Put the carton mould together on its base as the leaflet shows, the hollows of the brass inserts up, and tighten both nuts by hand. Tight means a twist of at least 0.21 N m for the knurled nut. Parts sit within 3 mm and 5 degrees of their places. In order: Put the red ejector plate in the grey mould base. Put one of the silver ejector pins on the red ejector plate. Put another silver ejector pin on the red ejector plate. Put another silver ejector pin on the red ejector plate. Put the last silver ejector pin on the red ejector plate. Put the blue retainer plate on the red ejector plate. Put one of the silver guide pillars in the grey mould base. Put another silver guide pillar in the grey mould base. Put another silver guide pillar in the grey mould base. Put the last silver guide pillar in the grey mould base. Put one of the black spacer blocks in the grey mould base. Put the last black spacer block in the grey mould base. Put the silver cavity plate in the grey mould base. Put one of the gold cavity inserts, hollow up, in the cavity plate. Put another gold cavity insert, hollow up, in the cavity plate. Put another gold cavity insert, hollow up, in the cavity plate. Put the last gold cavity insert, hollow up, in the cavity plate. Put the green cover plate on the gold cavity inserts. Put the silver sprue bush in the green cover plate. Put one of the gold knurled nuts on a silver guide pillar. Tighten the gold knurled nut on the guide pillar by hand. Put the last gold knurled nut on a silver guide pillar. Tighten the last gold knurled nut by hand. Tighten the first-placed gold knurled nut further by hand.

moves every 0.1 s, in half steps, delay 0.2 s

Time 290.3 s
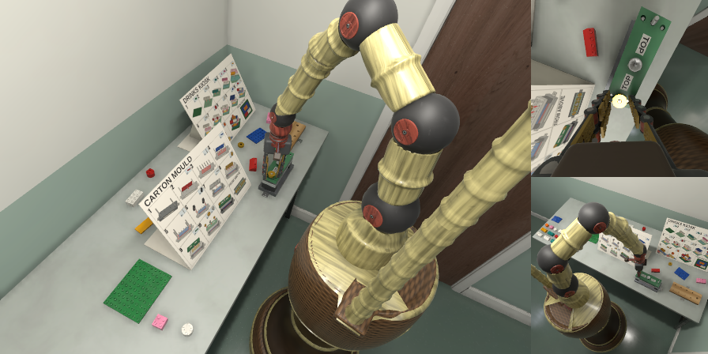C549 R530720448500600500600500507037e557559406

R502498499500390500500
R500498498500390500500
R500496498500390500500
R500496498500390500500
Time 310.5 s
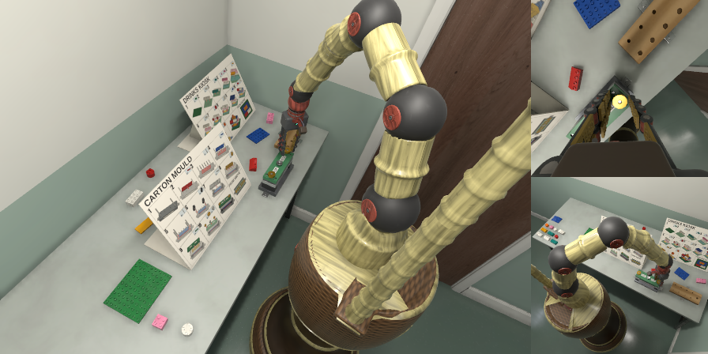C549 R547720483500600500591500542037e566566422

R500496498500390500500
R500496498502390500500
R500498498502390500500
R501496496500390500500
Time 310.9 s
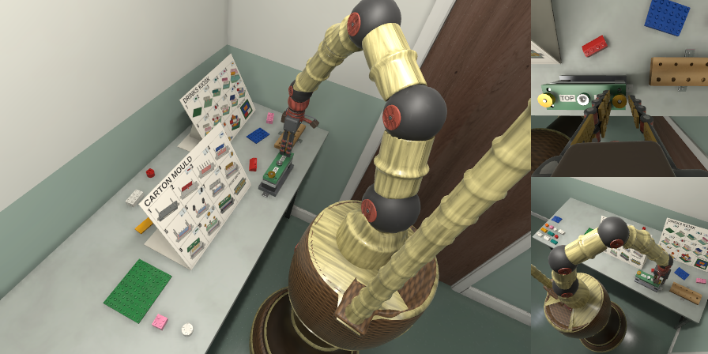C549 R547720483500600500531500595037e566566423

R501496496500390500500
R499496498500390500500
R500496498500390500500
R500496498502390500463
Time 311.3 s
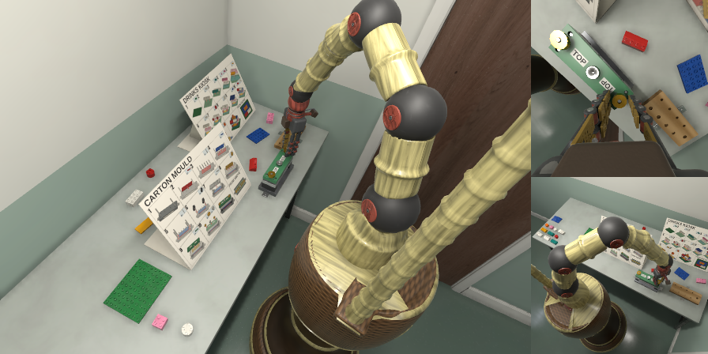C549 R547720483500600500452500588037e566566423

R500496498502390500500
R501496496500398500500
R501496496500436500500
R500496498500476500500
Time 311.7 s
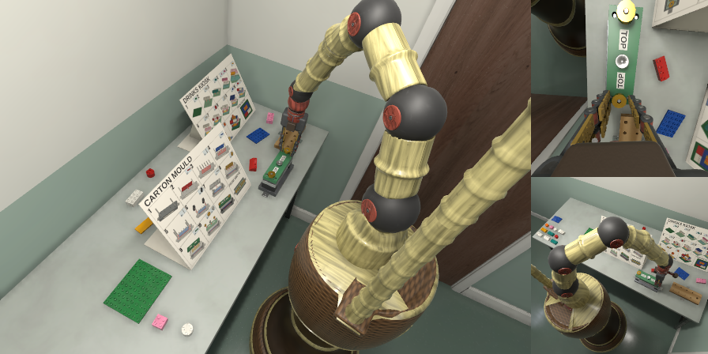C549 R547720483500600500403500524037e566566422

hold
R500496498500508500500
R500496498502546500500
R500496498502588500500
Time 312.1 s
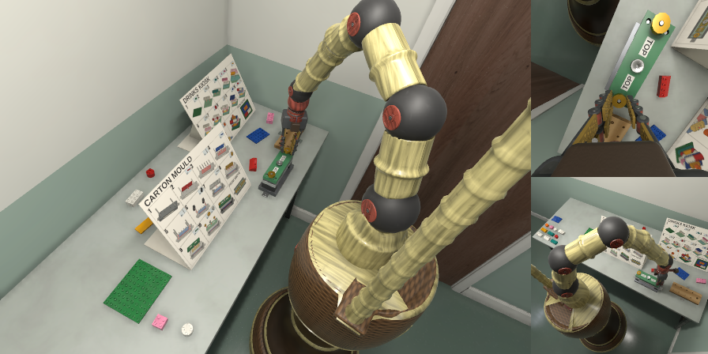C549 R547720483500600500400500495028e566566423

R500496498500608500500
R500496498500610500500
R501496496500610500500
R501496496500610500500
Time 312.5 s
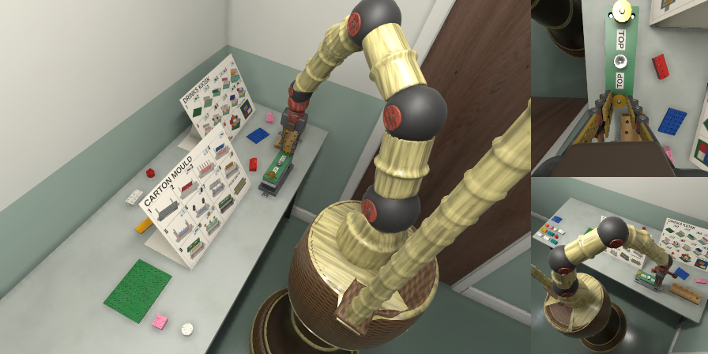C549 R547720483500600500412500547027e566566422

R501496496500610500500
R501496496500610500500
R499496496500610500500
R499496496500610500500
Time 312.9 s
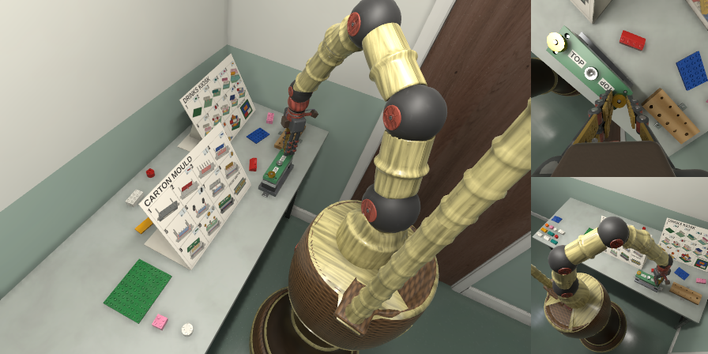C549 R547720483500600500474500597027e566566422

R499496496500610502500
R499496496500610502500
R499496498500610500500
R499496498500610500500
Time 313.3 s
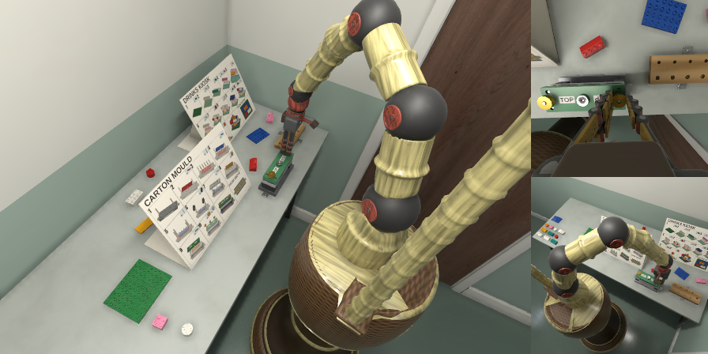C549 R547720483500600500553500585027e566566422

R499496498501610502500
R499496498502612500500
R499496498500612500500
R499496498500610502500
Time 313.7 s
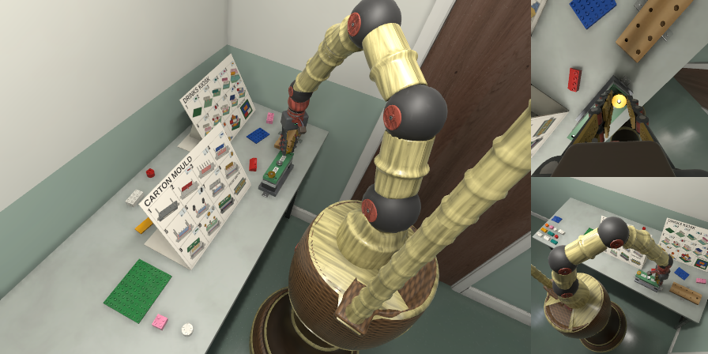C549 R547720483500600500598500519027e566566422

R499496498500610500500
R499496498500610500500
R499496498502610500500
R498496500502610500500
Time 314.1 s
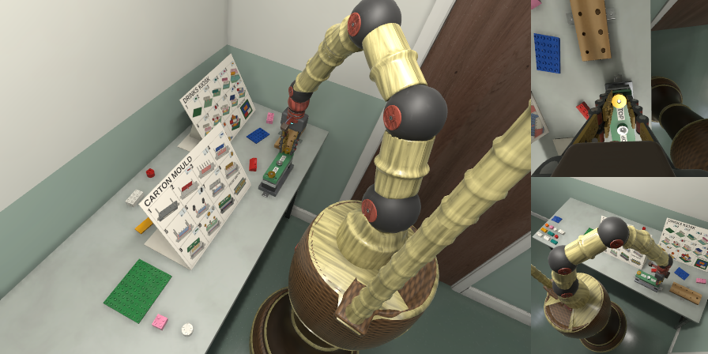C549 R547720482501600500581499441027e566567423

R498496500502610500500
R498496500501610502500
R500496500501610502500
R500496498502610500510
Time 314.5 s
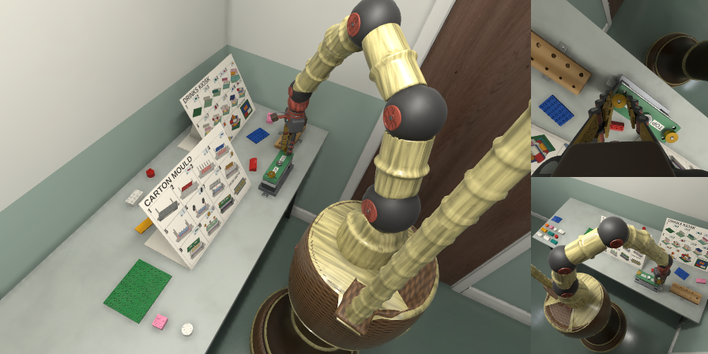C549 R547720482501600500512500401027e566567423

R500496498500610500500
R500496498500604500500
R500496498502566500500
R500496498502524500500
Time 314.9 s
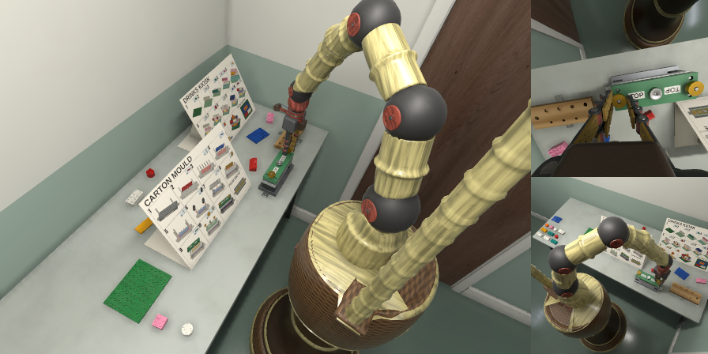C549 R547720482500600500436500423027e566567423

hold
hold
hold
hold
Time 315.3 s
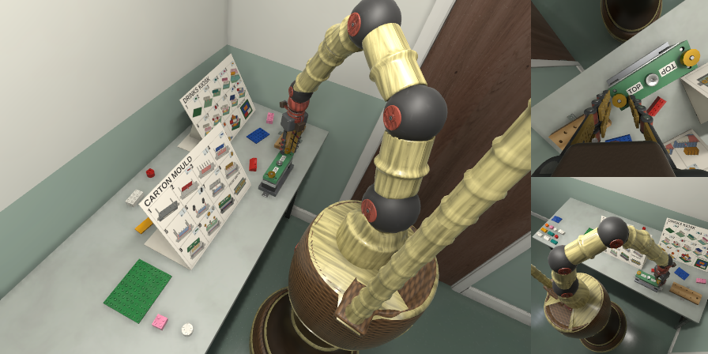C549 R547720483500600500416500445037e566566422

R501498496500454500500
R501496496500408500500
R500496498500390500500
R500496498500390500500
R500498498500390500500
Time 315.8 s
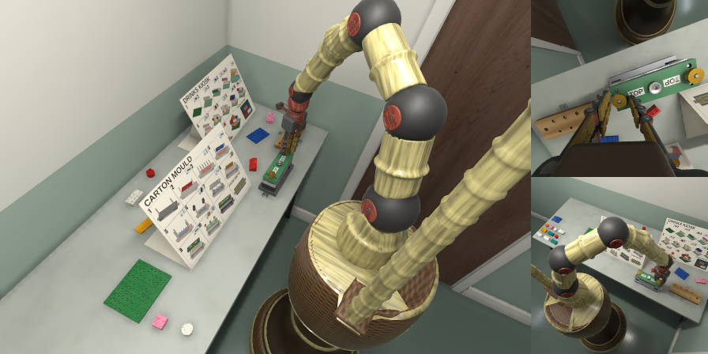C549 R547720482500600500439500421037e566567422

R500496498500390500500
R501496496500390500500
R501496496500390500500
R501496496500390500500
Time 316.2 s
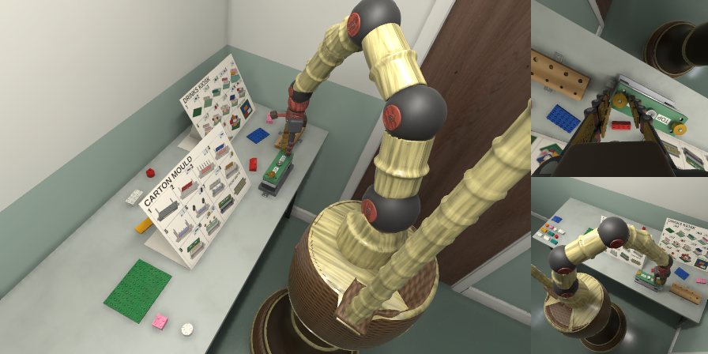C549 R547720483500600500516500401037e566567423

R500496498502390500500
R500496498502390500500
R500498498500390500500
R500496498500390500500
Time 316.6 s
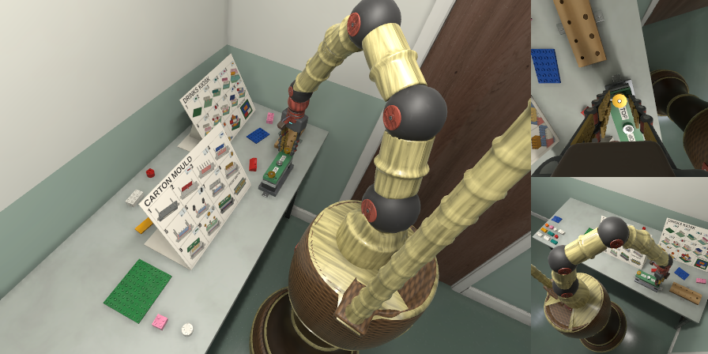C549 R547720483500600500583500444037e566566422

R500496498500390500500
R501496496500390500500
R501498496500390498500
R500496498502390500500
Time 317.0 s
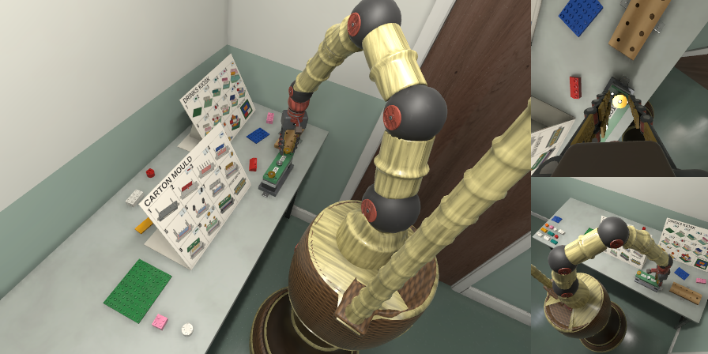C549 R547720483500600500595500533037e566567423

R500496498500390500500
R500496498500390500500
R500498498500390500500
R500496498502390500500
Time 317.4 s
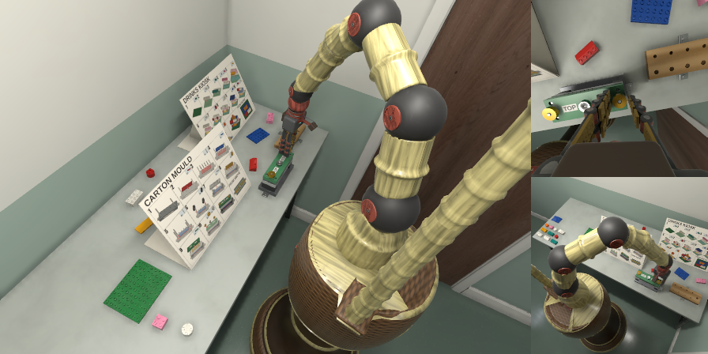C549 R547720483500600500550500587037e566567422

R501496496502390500500
R501496496500390500500
R500496498500390500500
R500496498500390500500
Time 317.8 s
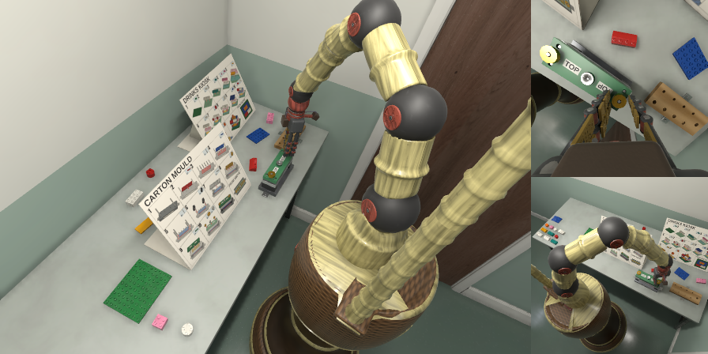C549 R547720483500600500470500596037e567567422

R500496498502390500463
R499496498502390500500
R501496496500398500500
R501498496500434500500
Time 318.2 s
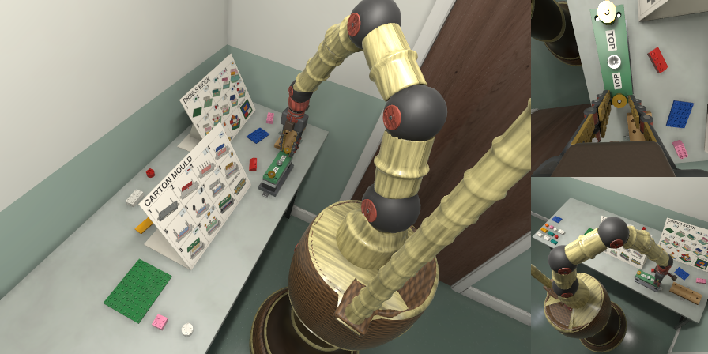C549 R547720483500600500410500544037e567567423

hold
R500496498
R500496498500508500500
R500496498500546500500
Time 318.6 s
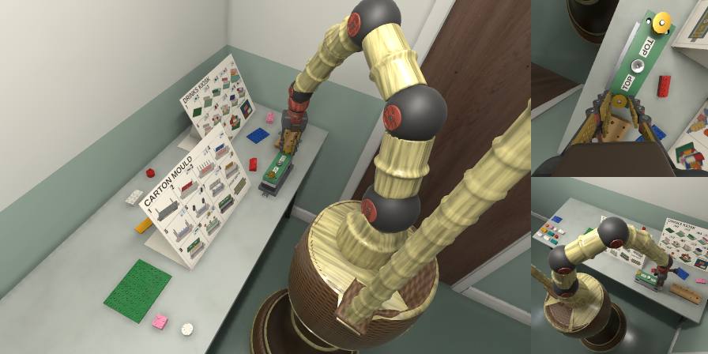C549 R547720483500600500400500495030e566567423

R500496498500586500500
R501496496500606500500
R501496496500610500500
R501496496500610500500
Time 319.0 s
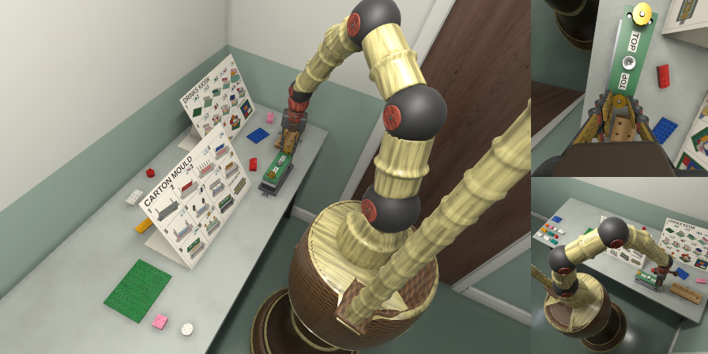C549 R547720483500600500404500527027e566567423

R501496496500610500500
R501496496500612500500
R501496496500612500500
R499496496500610500500
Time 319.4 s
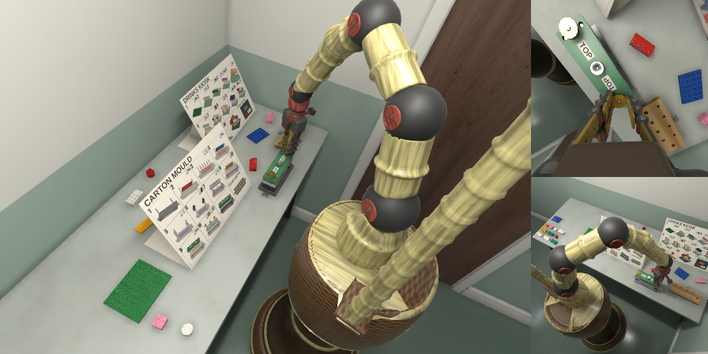C549 R547720483500600500454500589027e566567422

R499496496500610500500
R499496496500610500500
R499496496500610500500
R499496496500610502500
